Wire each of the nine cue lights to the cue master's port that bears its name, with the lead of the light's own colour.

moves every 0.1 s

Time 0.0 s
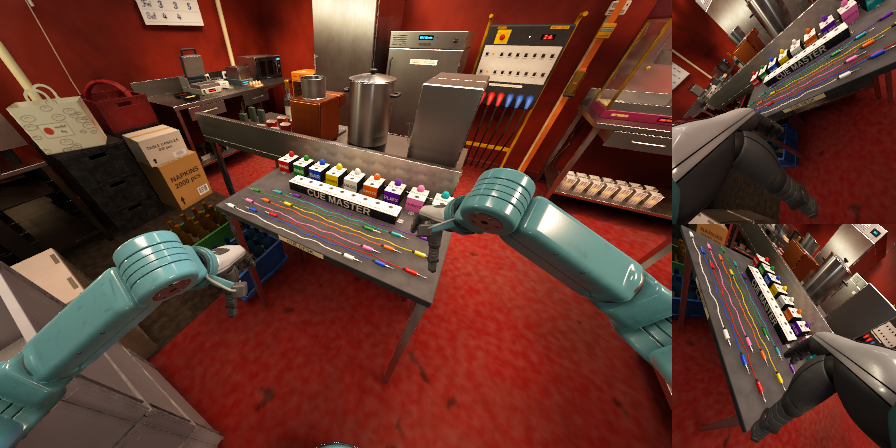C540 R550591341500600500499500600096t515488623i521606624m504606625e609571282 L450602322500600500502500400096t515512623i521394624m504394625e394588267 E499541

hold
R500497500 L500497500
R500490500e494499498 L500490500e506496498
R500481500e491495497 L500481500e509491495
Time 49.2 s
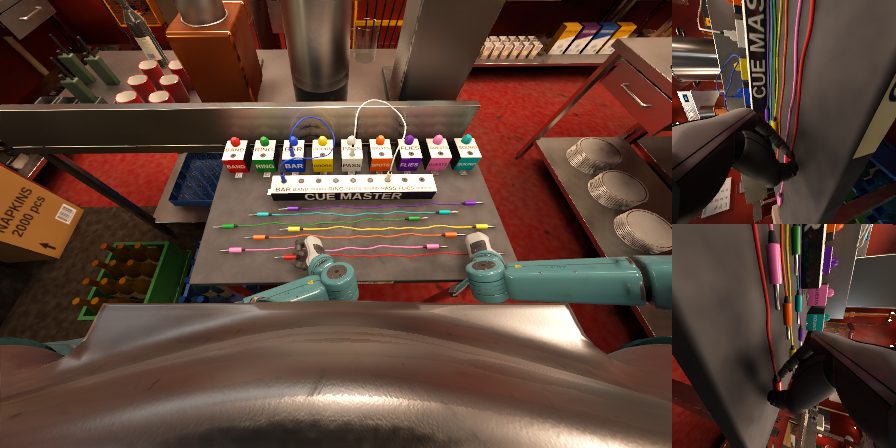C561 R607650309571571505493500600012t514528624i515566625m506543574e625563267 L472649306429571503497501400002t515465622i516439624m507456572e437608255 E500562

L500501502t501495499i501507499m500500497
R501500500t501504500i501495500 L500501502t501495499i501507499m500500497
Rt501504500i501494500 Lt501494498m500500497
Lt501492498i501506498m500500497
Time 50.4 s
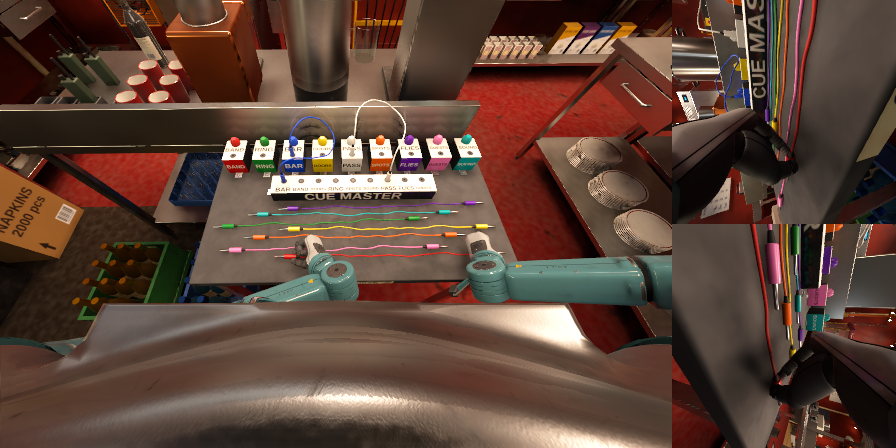C561 R607649309571571505493500600001t515535624i516558625m507544571e625563267 L472649307429571503497500400001t515465623i516441624m507456563e438608255 E500562

Rm500500497
Rt501509498i501490497m500500497
Rt501505499i501494498m500500497
Rt501504499i501495499m500500497
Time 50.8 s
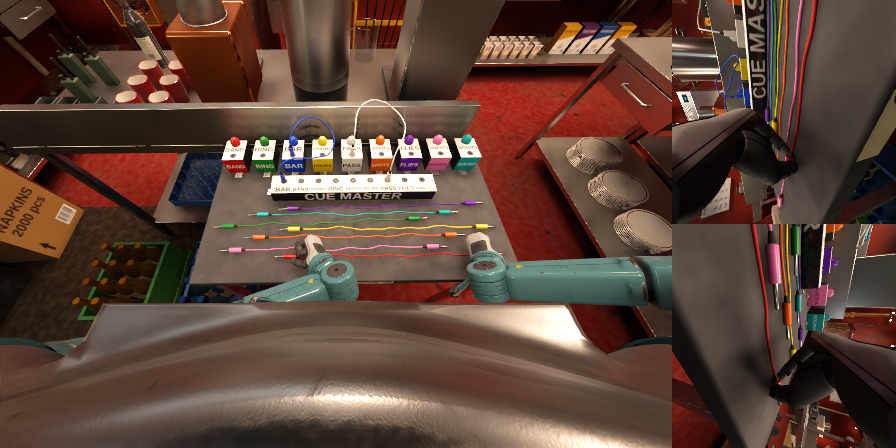C561 R607649309570571505493500600002t515534624i516558626m507544568e625563267 L472649307429571503497500400001t515465623i516441624m507456563e438608255 E500562

hold
hold
R499490502500500502500 L500490502500500498500
R498478505500500504500 L500478505500500496500
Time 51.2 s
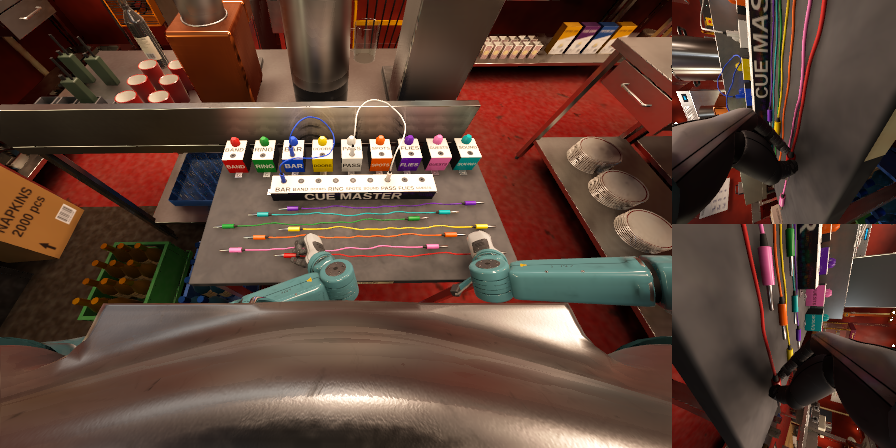C561 R607646309569572505493500600003t515533624i516558626m507544566e626562266 L472646307431572503497500400001t515464623i516441624m507456563e437608255 E500562

R494468513499502507500 L496468513499499493500t501495499i500504499m500499500
R489462521499504509500 L491463521499497491500t502494498i501505498
R484461528500506511500 L484461529500494489500t502493498i501507498
R480462533500507512500 L478462533500493488500t501491497i501508497
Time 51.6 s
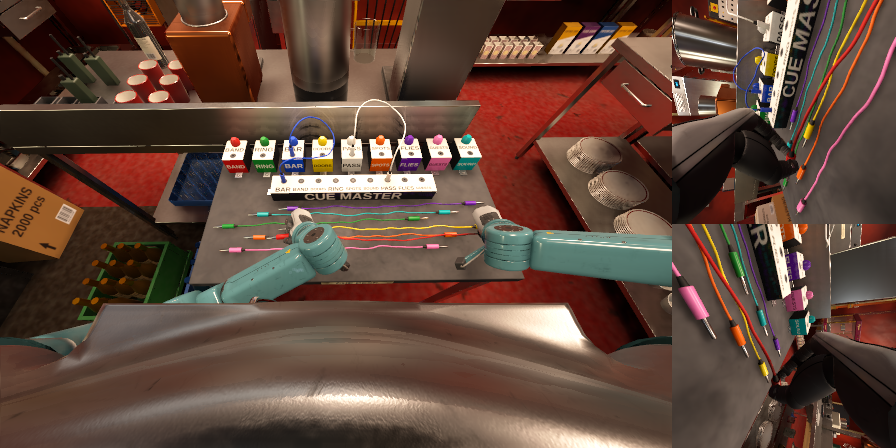C561 R602633317560580501498500600003t515533624i516558626m507544566e629554265 L469633315440580499501500400001t516464624i516440624m507455563e433606260 E500562

R478463535500507512500e496487518 L476463535501492488500e488491522
R476464534500507512500 L476464534501492489500i501509497
R474466533501508512500 L476466533502493489500t501491497
R472469531501508512500 L476468531502493488500t501495498i501505499
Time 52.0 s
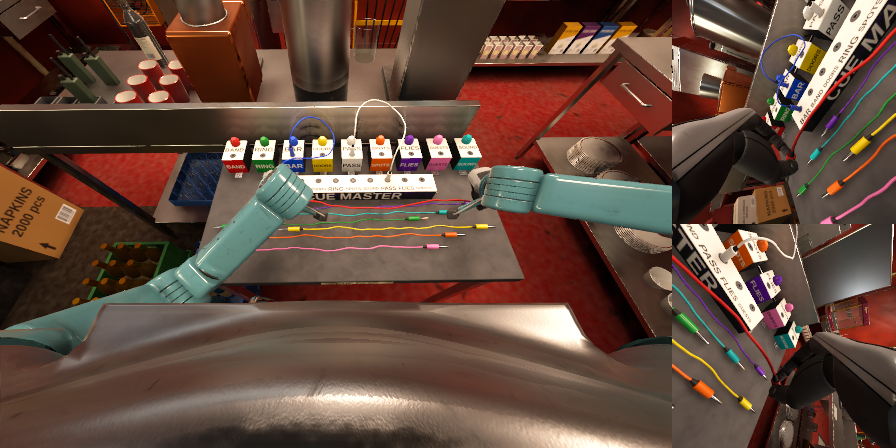C561 R589616333542591495511500599003t515533624i516558626m507544566e627549273 L458616331458591494514500401001t515464623i516440624m507455563e429602269 E500562

R470471530502507512500 L475470530502493488500t500498499i500502500
R467473528502506513500 L475472529503493488500m499500502
R464475527503506513500 L475475528503494488500i500504499
R462477526503506513500e481496526 L475478526503494487500m500501502
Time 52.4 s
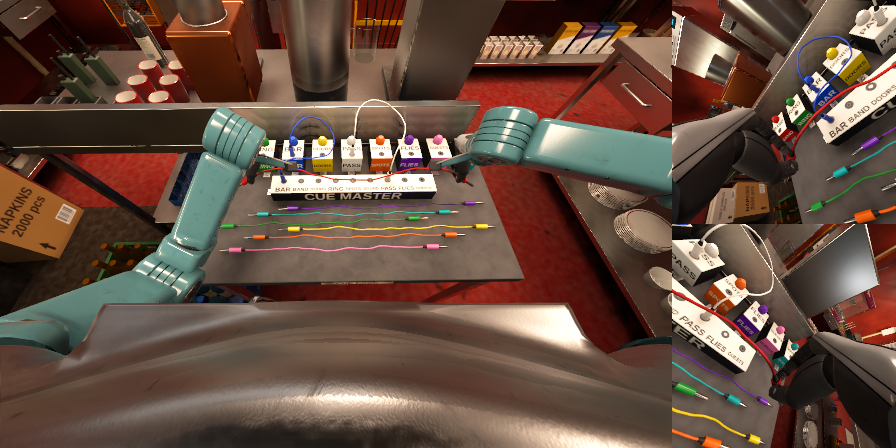C561 R576606344526596495519500598003t515533624i516558626m507544566e620548283 L449606342474596494522500403002t515465623i516439625m506455564e427599276 E500562

R459480525503506513500e479497526 L475480525504494487500
R457482524503505513500t501506498e476501525 L476482524504495487500
R456484522504505513500t502507498i501493498m500501500e476502523 L475484523504495487500
R455485521504505513500t502508498i501492497m500501499e476502521 L475484523505495488500
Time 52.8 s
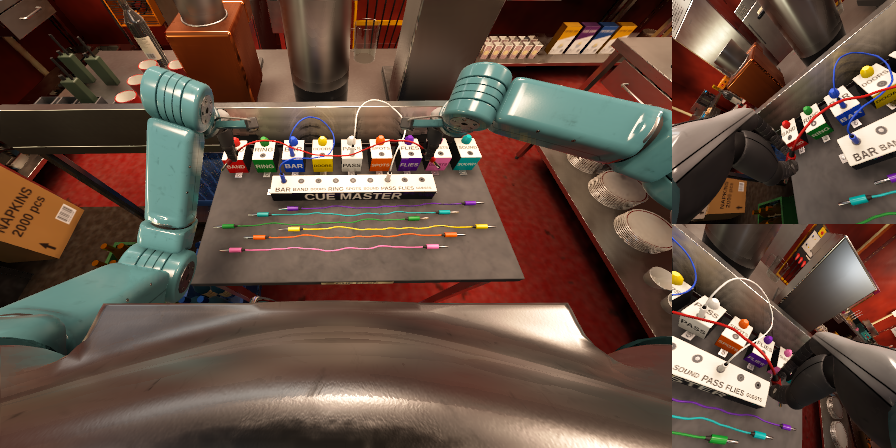C561 R554597356504600499528500596002t516534624i516558626m507544565e610548294 L438597354497600498531500405002t515465623i516440625m507456565e424595280 E500562

R454487520504504514500t501509498i501491497m500501498e475503519 L475487523505495488500
R454489518505504514500t501511497i501490496 L474489523505495487500
R453493515505503514500t501512496i502489496m500500498 L473493522506496486500
R452495513506502514500 L473495521506496486500
